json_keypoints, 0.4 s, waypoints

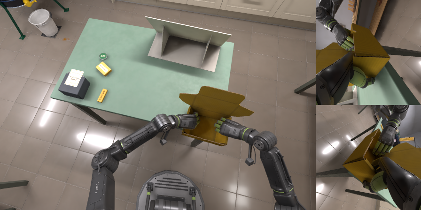R 494 -225 35, 37 -6 -93, 19 98 1, 29, tips 15 27 123, 21 72 125, 4 71 125, -12 69 122, -28 71 110. L 536 -51 20, 55 -17 -81, 22 97 -6, 33, tips 15 -21 125, 20 -71 126, 4 -68 125, -13 -65 122, -28 -66 109. Base. Camera 289 55 909, 33 7 -94, 9 -99 -4
{"right": {"points": [449.8, -217.4, 146.2, 489.1, -248.8, 34.5, 498.6, -200.6, 35.1], "thumb": [15.2, 27.5, 123.3], "index": [20.7, 72.3, 125.4], "middle": [3.9, 71.0, 124.8], "ring": [-12.4, 68.6, 122.0], "little": [-27.6, 70.7, 109.6]}, "left": {"points": [469.3, -30.5, 118.3, 541.4, -25.6, 18.9, 529.8, -77.3, 22.0], "thumb": [14.5, -21.3, 125.0], "index": [20.5, -70.8, 125.7], "middle": [4.1, -67.9, 124.9], "ring": [-12.7, -64.5, 121.7], "little": [-27.5, -65.7, 109.0]}, "base": [0.0, 0.0, 0.000]}

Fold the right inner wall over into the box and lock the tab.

{"right": {"points": [447.8, -232.3, 145.6, 491.1, -242.7, 33.3, 496.3, -216.4, 36.1], "thumb": [16.4, 37.7, 121.0], "index": [20.8, 63.9, 124.0], "middle": [3.9, 65.6, 123.8], "ring": [-12.4, 65.4, 122.0], "little": [-27.6, 67.6, 109.6]}, "left": {"points": [468.2, -30.5, 111.0, 540.1, -32.3, 13.0, 531.6, -70.0, 15.1], "thumb": [16.2, -26.5, 124.2], "index": [20.9, -69.0, 125.0], "middle": [4.1, -67.6, 124.9], "ring": [-12.7, -64.9, 121.7], "little": [-27.5, -65.6, 109.0]}, "base": [0.1, -0.1, -0.001]}
